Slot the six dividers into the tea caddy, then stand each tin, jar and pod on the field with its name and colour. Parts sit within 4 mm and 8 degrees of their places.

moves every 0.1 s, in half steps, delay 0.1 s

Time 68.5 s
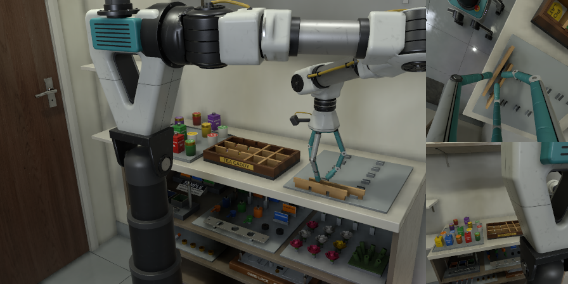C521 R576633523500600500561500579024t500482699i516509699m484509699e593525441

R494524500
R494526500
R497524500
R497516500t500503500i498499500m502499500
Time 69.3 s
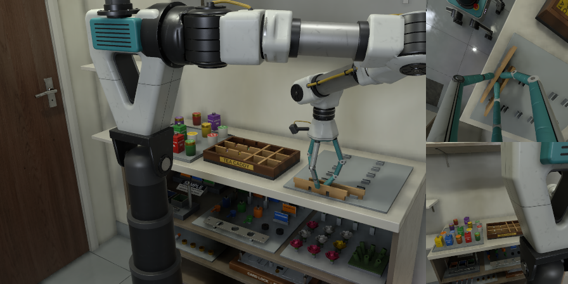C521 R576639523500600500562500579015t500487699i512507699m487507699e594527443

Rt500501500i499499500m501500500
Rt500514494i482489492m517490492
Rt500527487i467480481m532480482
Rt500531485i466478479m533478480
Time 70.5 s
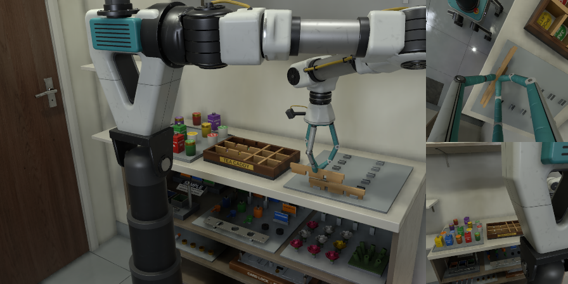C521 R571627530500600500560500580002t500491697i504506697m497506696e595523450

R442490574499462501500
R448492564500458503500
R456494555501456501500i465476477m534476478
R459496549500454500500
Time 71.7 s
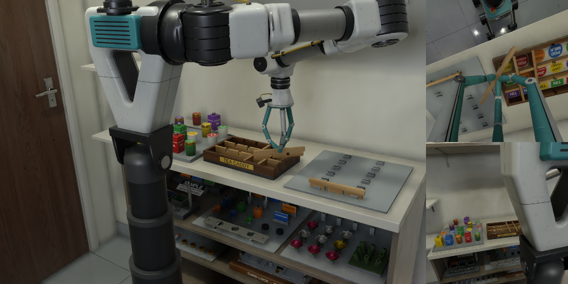C521 R549625561500600499484501599002t500491697i504506697m497506696e592521488

R460494548500456500500
R462494549500456500500e479492554
R462494549500456500500e477490552
R462496549500454500500m534476478e477492552
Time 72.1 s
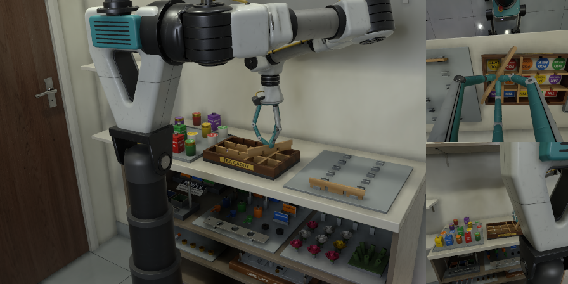C521 R542624570500600500457501590002t500491697i504506697m497506696e588520499

R459494549500454500500
R458492553501456501500
R451498561501456501500
R445498571500460500500
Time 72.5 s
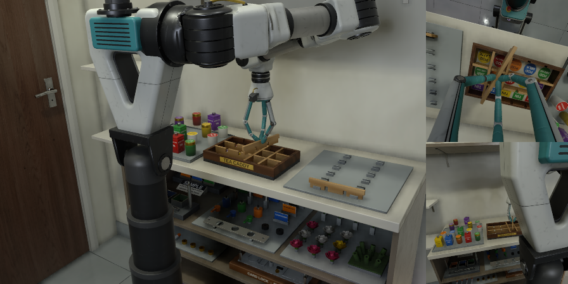C521 R535624579500600499434500575002t500491697i504506697m497506696e582519510

R441502576501470499500
R445508571501482499500e451508566
R456514555
R471518536
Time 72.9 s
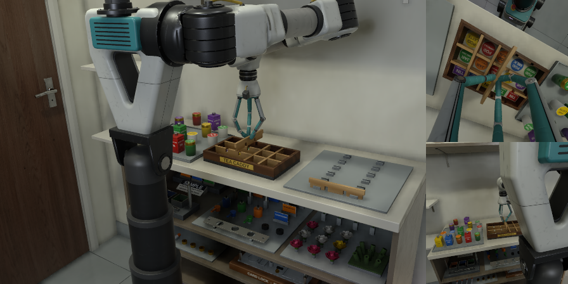C521 R526625592500600500422501562002t500491697i504506697m497506696e573521522

R485520516
R495518506
R497514500
R499508499500498500500
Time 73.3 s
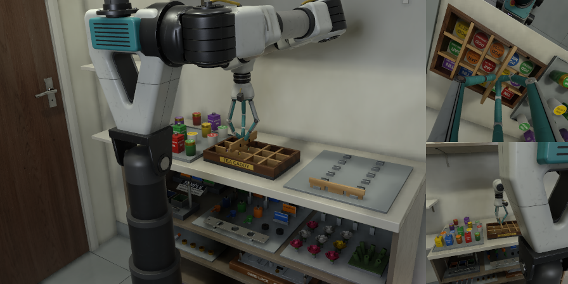C521 R524629596500600500422500562002t500491697i504506697m497506696e572523525

hold
R497500500
hold
R496498499
hold
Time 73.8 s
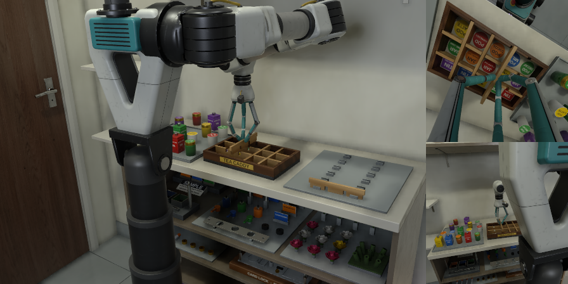C521 R523630596500600500421500561002t500491697i504506697m497506696e571524525

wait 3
R500500500500502500500
R501504499
R501508499499502501500
R499510499
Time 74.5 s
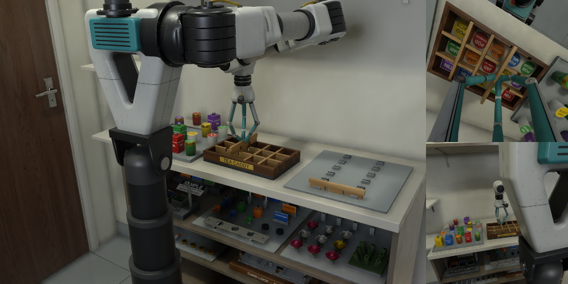C521 R524631596500600499422500562002t500491697i504506697m497506696e572525525

R497512500
R496512499
R496512499
R496512499
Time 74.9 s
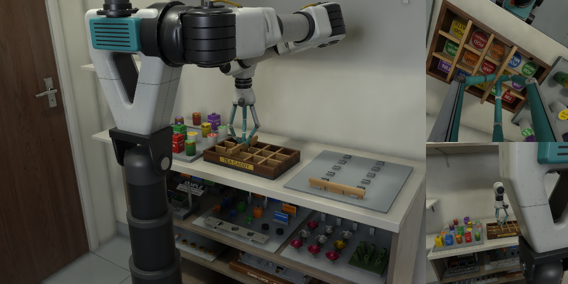C521 R524633596499600499422500562002t500491697i504506697m497506696e571526525

R497514497i465476477
R499514499
R499512499t500532485
R497512500
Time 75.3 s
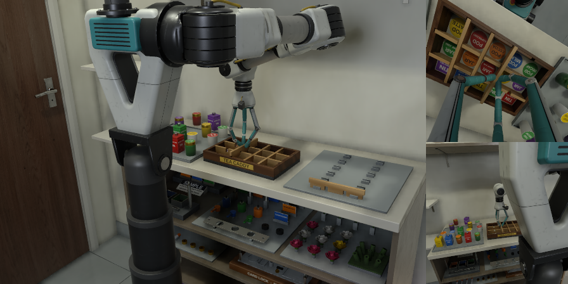C521 R524635596499600499422500562002t500492697i504506697m497506696e571528525

R497514500
R497514500
R497514497
R497514497t500531485
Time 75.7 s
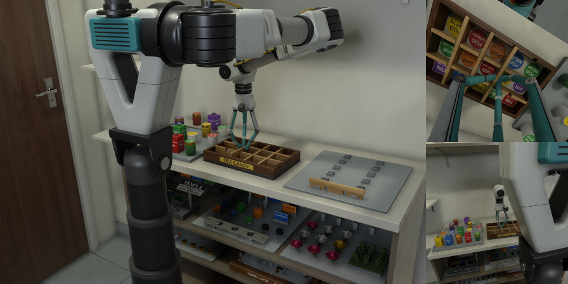C521 R524638596499600499422500562002t500492697i503506697m497506696e571529525

R497512497
hold
Rt500532485
Ri464475476m535476477
hold
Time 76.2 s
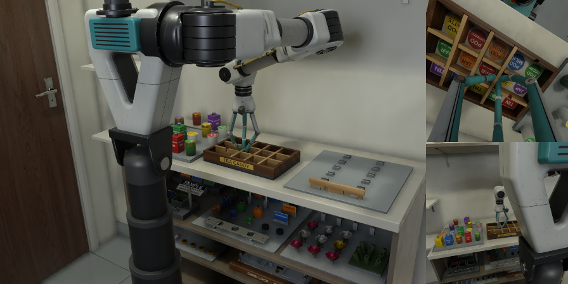C521 R524639595499600499422500562002t500491697i504506697m497506696e570530525

Ri464475477
Rm534476478
R497498500i465476477
Rt500520492i478485488m522485489
Rt500503499i496497499m504497499
Rt500499500i501500500m499500500
Rt500499500i501500500m499500500
R499498499t500499499i501501499m499501499
Rt500499500i501501500m498501500
Rt500499500
Ri501500500m499500500
R494494500t500501500
R493484502
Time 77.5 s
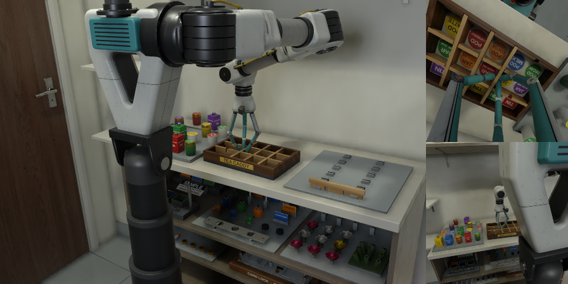C521 R524639595499600499422500562010t500488698i507509697m493509697e571530525

R494472500
R501456496e508470494
R513450482499502499500t500498500i503501500m498501500
R536456457499504499500t500496501i506501501m495501501
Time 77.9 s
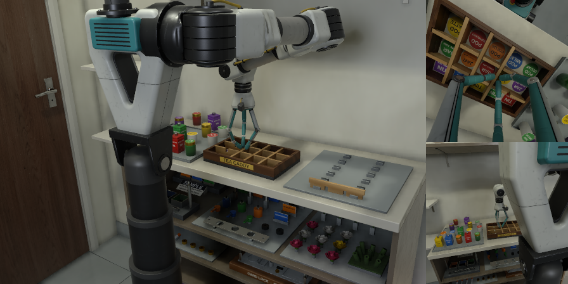C521 R524634595499600499422500562009t500489698i507508697m493508697e572526524

R553468435500512500500t500495501i507501502m493501502
R568482421500522500500t500496501m494500502
R568490418500532500500t500497501i503500501e556488416
R560496427499540499500m498500501
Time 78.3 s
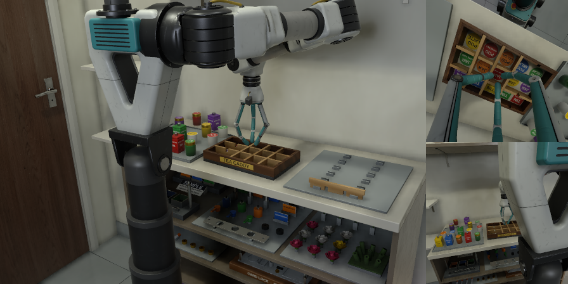C521 R534629584500600499428500569021t500483699i514509699m486509699e582522511

R550496438499544499500
R544496445499544499500i501500500
R542496449500544500500
R542498449500544500500
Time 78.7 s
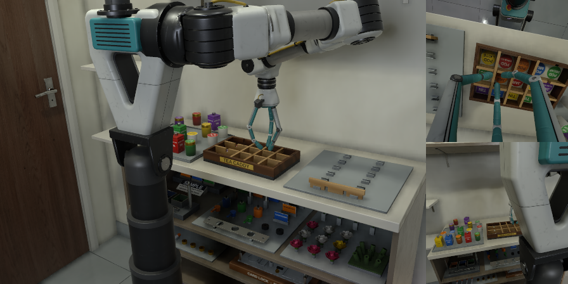C521 R544629573500600499449501586023t500482700i515509699m485509700e588522499

R544498448500544500500e526498435
R542498447499544499500
R542496449499544499500
R541498448499544499500
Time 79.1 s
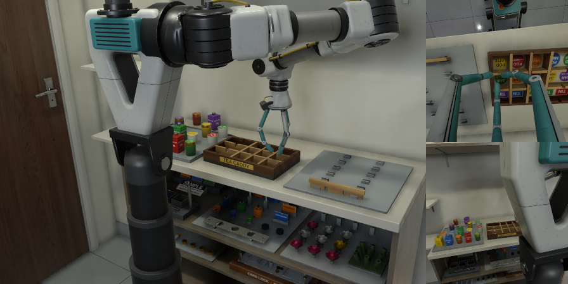C521 R552628564500600499474501597023t500482700i516509699m485509700e592522487

R544496448500544500500
R542498447501544499500
R542496447501544499500
R541496448499544499500
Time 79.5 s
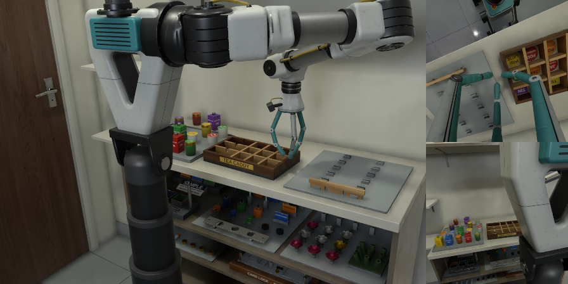C521 R560628554500600500501500600023t500482700i516509699m485509700e595523474

R542496449499544499500e508496434
R542496449500544500500
R544496448500544500500
R545498444500544500500
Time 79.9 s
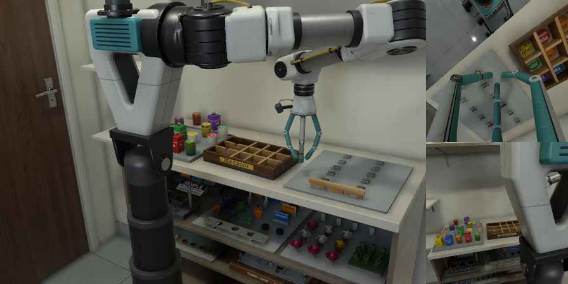C521 R568628545500600500528500596023t500482700i516509699m485509700e596522462

R552498439499542499500
R561498429500538497500
R565500424501532499500
R561506426500522500500
